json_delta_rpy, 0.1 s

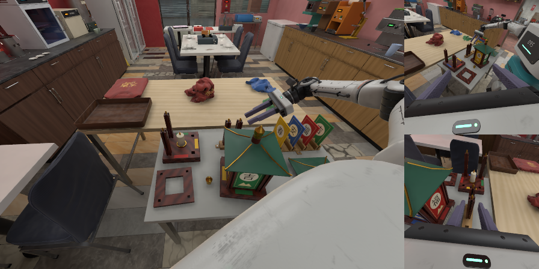R 463 -503 197, 39 72 -57, 88 -48 0, 40. L 415 236 436, 5 -90 -44, -94 -20 29, 128. Base. Head -32 45. Camera 139 -43 609, 60 -37 -71, -53 -85 0

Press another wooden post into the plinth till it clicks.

{"right": {"position": {"x": 0.6, "y": 0.0, "z": -0.1}}}
